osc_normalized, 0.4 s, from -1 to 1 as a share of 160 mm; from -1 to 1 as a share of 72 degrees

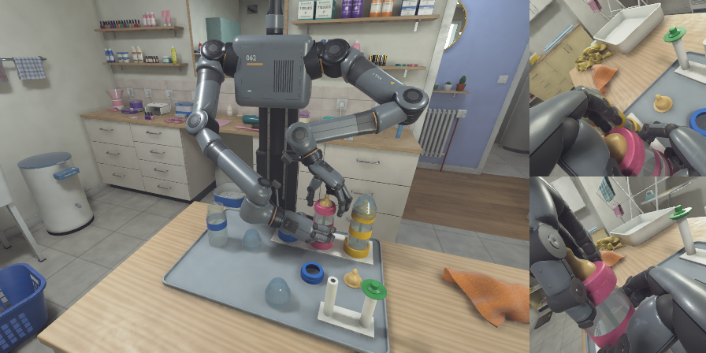R 424 225 78, -64 64 -44, 71 71 0, 54, tips 17 12 124, 27 82 124, 6 83 124, -14 42 57. L 426 228 152, 1 0 -100, -31 -95 0, 75, tips 17 -1 123, 28 -92 125, 6 -93 125, -13 -40 66. Camera 1073 185 550, -88 -19 -44, -21 98 0

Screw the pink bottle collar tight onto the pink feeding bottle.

[0.000, 0.000, 0.000, 0.000, 0.000, 0.000, 0.18, 0.000, 0.000, 0.000, 0.000, 0.000, 0.000, 0.000, 0.000, 0.000, 0.000, 0.000, 0.000, 0.001, 0.003, 0.001, -0.004, -0.004, 0.076, -0.56, 0.000, 0.000, 0.000, 0.000, 0.000, 0.000, 0.000, 0.000, 0.000, 0.000, 0.000, 0.000]
